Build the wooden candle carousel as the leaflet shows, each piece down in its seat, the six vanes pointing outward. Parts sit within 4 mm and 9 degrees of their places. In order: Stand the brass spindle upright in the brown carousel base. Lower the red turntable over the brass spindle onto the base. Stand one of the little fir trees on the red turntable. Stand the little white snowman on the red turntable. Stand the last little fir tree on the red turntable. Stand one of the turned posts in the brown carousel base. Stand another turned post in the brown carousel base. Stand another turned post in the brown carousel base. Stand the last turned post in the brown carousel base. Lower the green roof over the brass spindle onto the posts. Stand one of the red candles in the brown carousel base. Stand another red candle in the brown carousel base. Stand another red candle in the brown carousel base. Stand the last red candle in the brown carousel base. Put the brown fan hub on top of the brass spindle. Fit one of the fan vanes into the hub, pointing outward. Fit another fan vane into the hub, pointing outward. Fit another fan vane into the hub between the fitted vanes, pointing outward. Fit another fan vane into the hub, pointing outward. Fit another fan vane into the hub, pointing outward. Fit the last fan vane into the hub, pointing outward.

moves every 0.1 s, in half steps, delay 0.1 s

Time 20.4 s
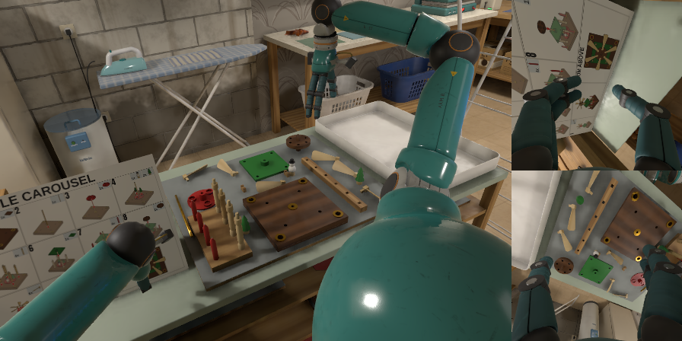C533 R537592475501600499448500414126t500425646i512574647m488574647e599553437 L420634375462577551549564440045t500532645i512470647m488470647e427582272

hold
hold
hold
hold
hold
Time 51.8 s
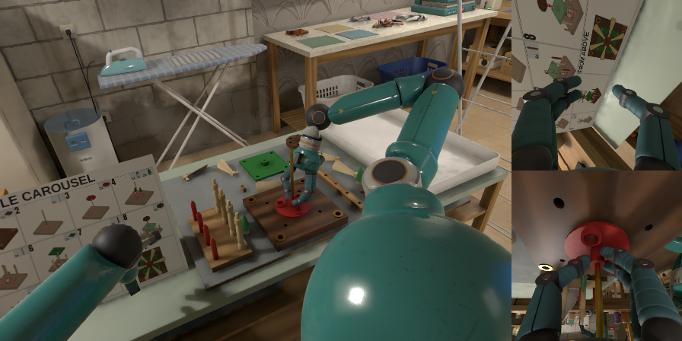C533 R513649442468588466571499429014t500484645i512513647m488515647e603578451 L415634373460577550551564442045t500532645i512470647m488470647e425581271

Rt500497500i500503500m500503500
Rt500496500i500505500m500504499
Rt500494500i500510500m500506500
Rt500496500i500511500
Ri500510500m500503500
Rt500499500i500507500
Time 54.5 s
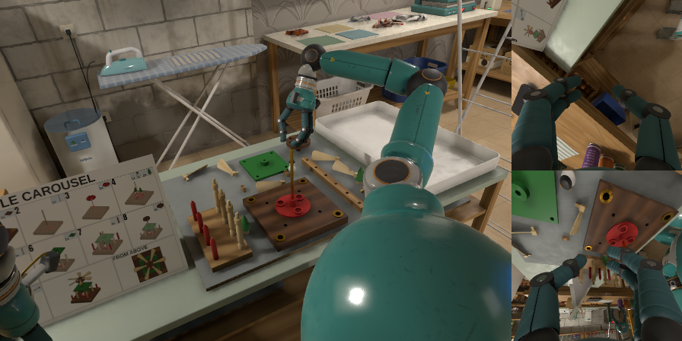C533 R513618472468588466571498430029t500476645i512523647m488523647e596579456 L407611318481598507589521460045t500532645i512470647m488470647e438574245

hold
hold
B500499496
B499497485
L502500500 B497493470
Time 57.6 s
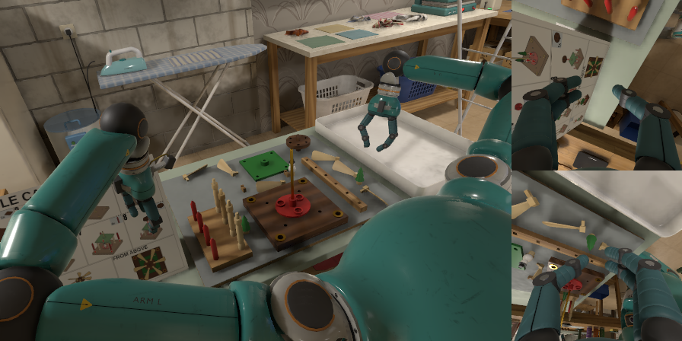C533 R574632477482595477586504449023t500480646i512520646m488520646e647583448 L431611386486598514564520426045t500532645i512470647m488470647e428574307

R466540491502446494500
R482528494502460496500e466508523
R492520496500474496500e478500512
R496510498500486498500
hold
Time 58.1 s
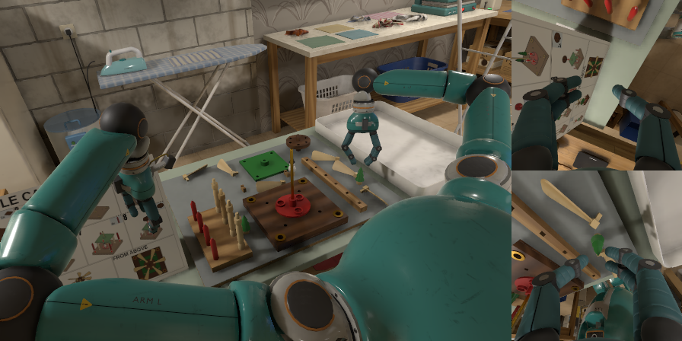C533 R566641474498597474600500490024t500479645i512520646m488520646e635586457 L431611386486598514564520426045t500532645i512470647m488470647e428574307

hold
hold
R502512498
R502524496
R500528496
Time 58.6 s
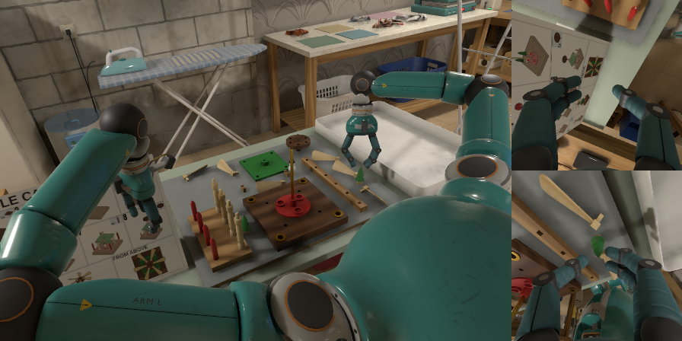C533 R566643474499597474600499494024t500479645i512520646m488520646e634586457 L431611386486598514564520426045t500532645i512470647m488470647e428574307

R500528496500500502500
R500526496
R500522498
R500514498
hold
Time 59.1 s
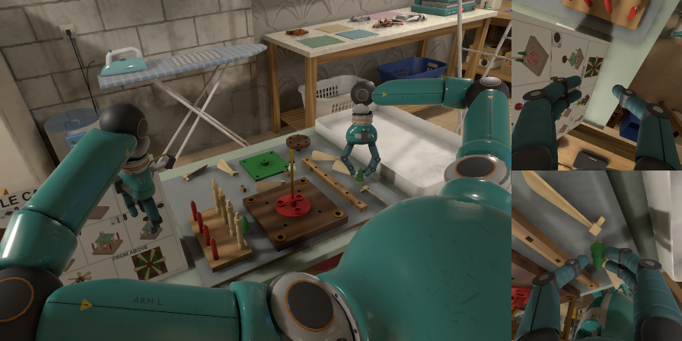C533 R566651473499596474600500494024t500479645i512520646m488520646e635588457 L431611386486598514564520426045t500532645i512470647m488470647e428574307

hold
Rt500504500i500496500m500497500
Rt500505500i500495500m500496500
Rt500505500
Rt500505500i500495500m500496500
Rt500505500i500495500m500496500
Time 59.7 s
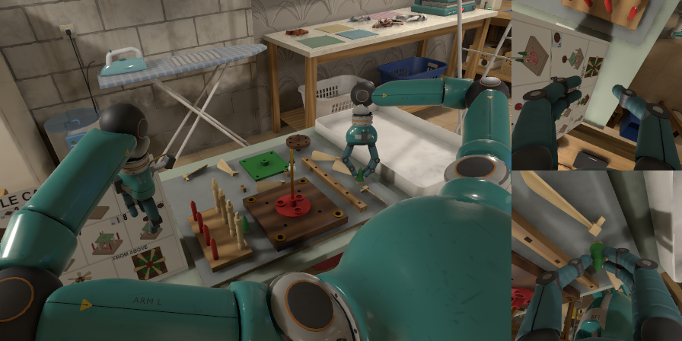C533 R566651473499597474600500494015t500484645i512516647m488516646e635588457 L431611386486598514564520426045t500532645i512470647m488470647e428574307

Rt500505500i500495500m500496500
Rt500499500i500500499m500496501
Rt500499499i500500499m500496500
Rm500495500
Rm500494500
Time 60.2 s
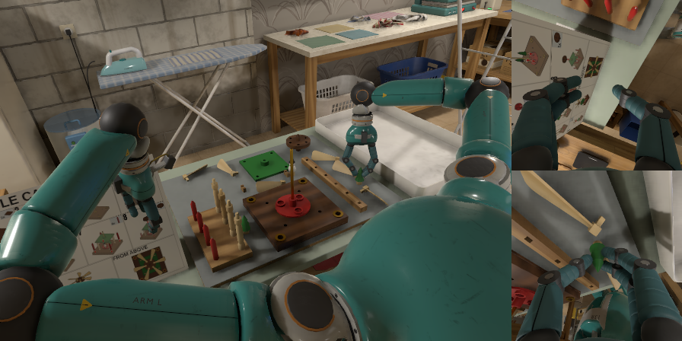C533 R566651473499597474600500494011t500485646i512515646m488511647e635588457 L431611386486598514564520426045t500532645i512470647m488470647e428574307

Rm500499500
Rt500504499i500498500m500499499
Ri500497499
Rm500498499
Rt500504499i500497499m500497499
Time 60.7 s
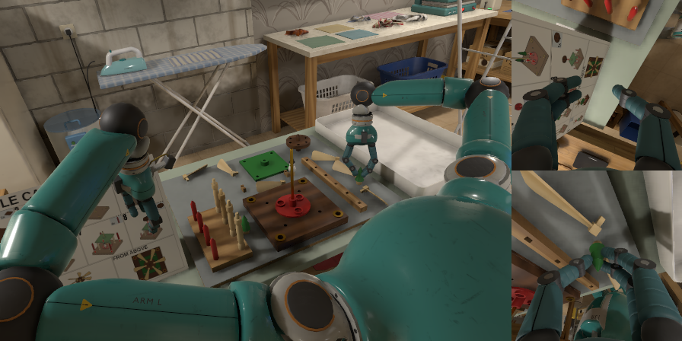C533 R566651473499597474600500494009t500486645i512514646m488510647e635588457 L431611386486598514564520426045t500532645i512470647m488470647e428574307

Rt500505498i500496499m500496498
hold
R500496500t500505498m500496498
R500478500i500496499
R496460498
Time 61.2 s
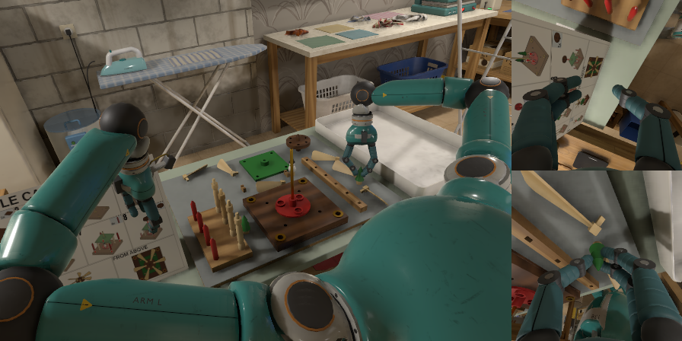C533 R566650472499596474600500494007t500487645i512513646m488509646e635588457 L431611386486598514564520426045t500532645i512470647m488470647e428574307

R478450492500498498500
R452450487500494494500
R424456473500494494500
R403462460500494496500
R397470454500492496500e406490528
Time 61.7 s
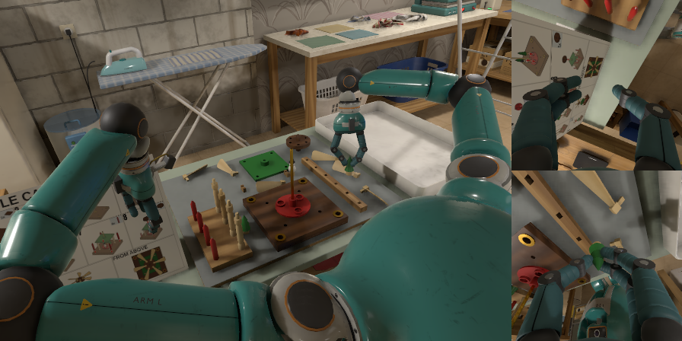C533 R554637468502597474600497498007t500487645i512513646m488509646e626587461 L431611386486598514564520426045t500532645i512470647m488470647e428574307

R397476452500490498500
R395484450502488500500
R395492450500486504500
R403504452500482506500
R419516455500482506500
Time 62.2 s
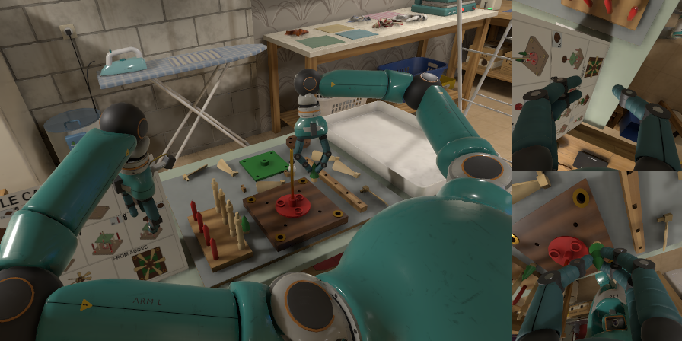C533 R528633455506597475600496508007t500487645i512513646m488509646e599586466 L431611386486598514564520426045t500532645i512470647m488470647e428574307

R449526469500486506500
R478530484500492506500
R496520494i500496498m500497499
R500508498
hold
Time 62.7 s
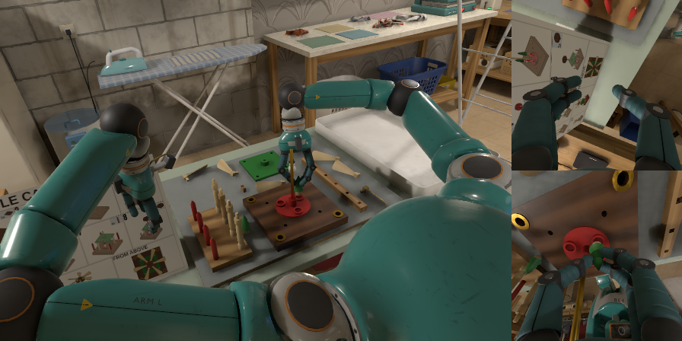C533 R516638448504597476598500518007t500487645i512513646m488509646e588589466 L431611386486598514564520426045t500532645i512470647m488470647e428574307

R500500500
R500500500502500500500
R502504498508500498500
R502510496514500496500
R500510496512500498500e498490498
R500510498508500500500e496492498
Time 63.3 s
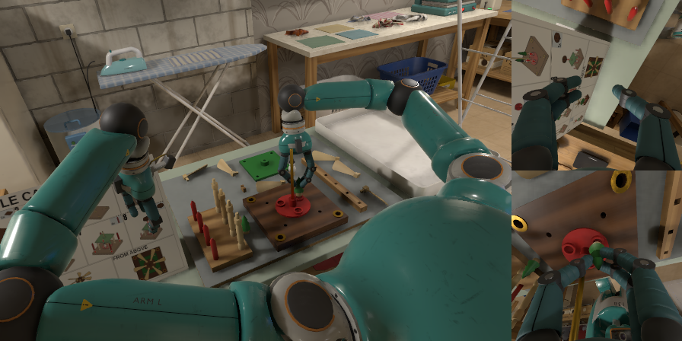C533 R517640448506598481598498518007t500487645i512512646m488509646e588588466 L431611386486598514564520426045t500532645i512470647m488470647e428574307

R500510500
R502510500
R500506500
R500508500
R500506500
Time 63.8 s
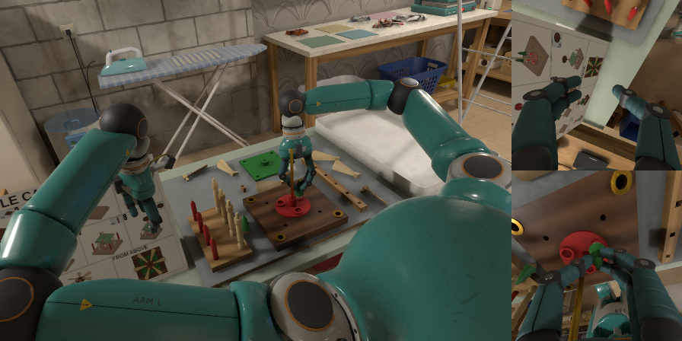C533 R517642447506599485598497518007t500487645i512512646m488509646e588588466 L431611386486598514564520426045t500532645i512470647m488470647e428574307

hold
hold
Ri500497499
Rt500502500i500499500m500499500
Rt500499500i500501500m500501500
Rt500498500i500502500m500502500
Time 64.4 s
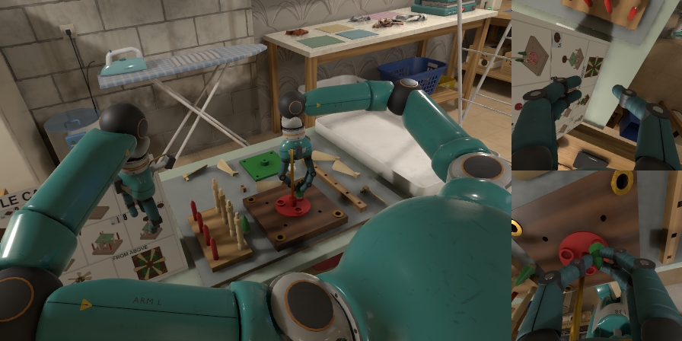C533 R517643447506599485598497518007t500487645i512513646m488509646e588588466 L431611386486598514564520426045t500532645i512470647m488470647e428574307

Rt500497500i500503500m500503500
Rt500496500i500504500m500504500
Rt500495500i500506500m500509500
Rt500496500i500504500
Rt500497500
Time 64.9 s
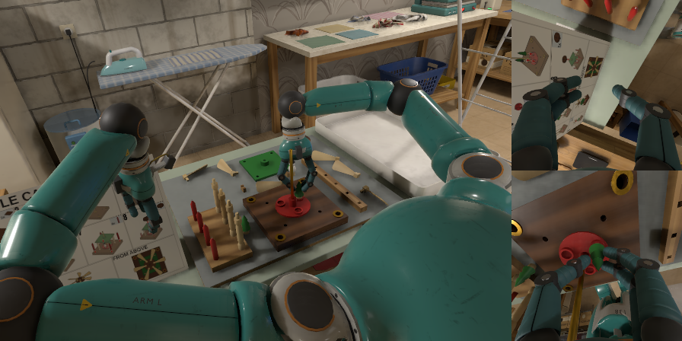C533 R517643447506599485598497518016t500482645i512517646m488513646e588588466 L431611386486598514564520426045t500532645i512470647m488470647e428574307

hold
hold
hold
hold
hold
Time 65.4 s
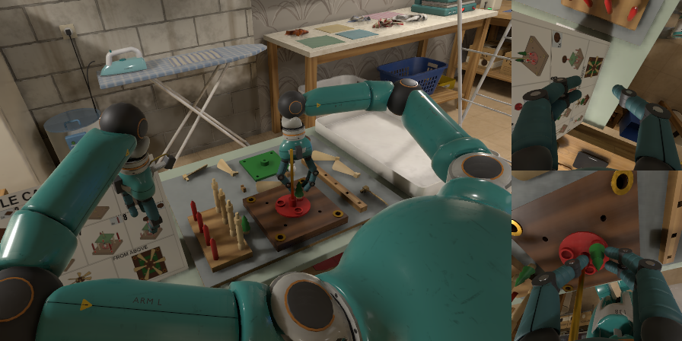C533 R517643447506599485598497518023t500479645i512519646m488519646e588588466 L431611386486598514564520426045t500532645i512470647m488470647e428574307

R500478502
R498456506t500495500i500505500m500505500
R498444516500494498500
R498446530498486496500
R497460560494474494500
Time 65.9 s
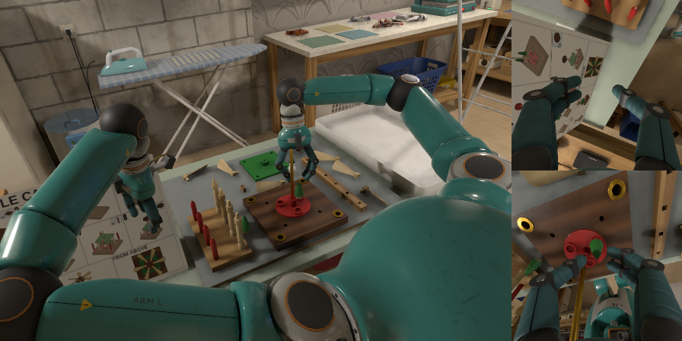C533 R516633450507599485598496522031t500476645i512523646m488523646e587585465 L431611386486598514564520426045t500532645i512470647m488470647e428574307

R499478590492466492500e466490493
R502498604494460496500e468484491
R502514608496458500500e470486488
R502530604500454504500e468502493
R500540596504450510500
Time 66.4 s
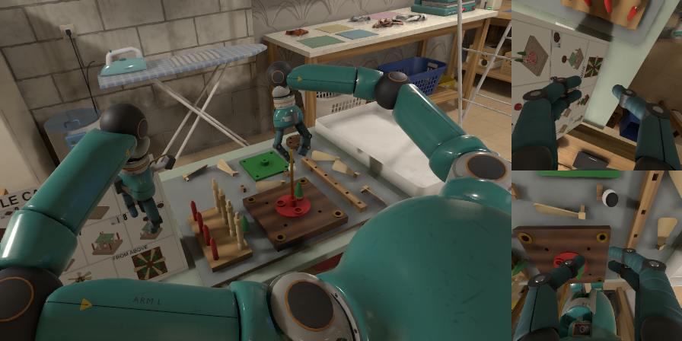C533 R516631475516597482584496553033t500475645i512524646m488524646e579582463 L431611386486598514564520426045t500532645i512470647m488470647e428574307

R497552574506450510500
R493556550506454510500
R492548524506466508500
R492534506506478506500
R496518500504488504500
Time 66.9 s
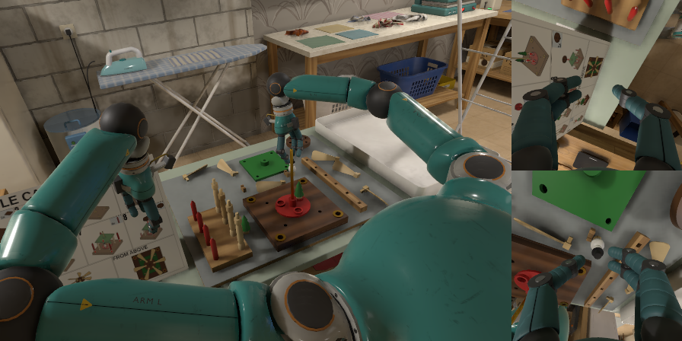C533 R514644490513599491558499582033t500475645i512524646m488524646e575588463 L431611386486598514564520426045t500532645i512470647m488470647e428574307

hold
hold
hold
R500514500
R502526500
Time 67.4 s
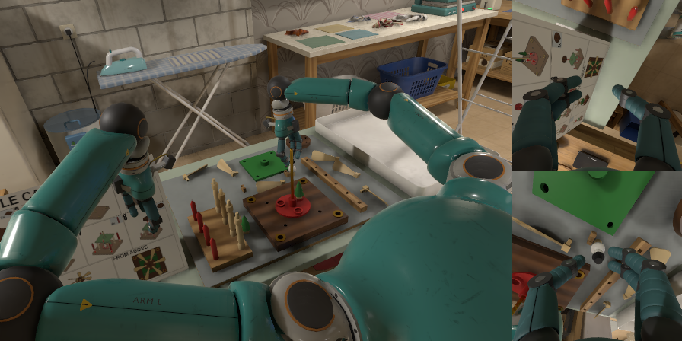C533 R514645490512599493555499584033t500475645i512524646m488524646e576589463 L431611386486598514564520426045t500532645i512470647m488470647e428574307

R502530500
R502528500
R502526498
R502522498
R500514500
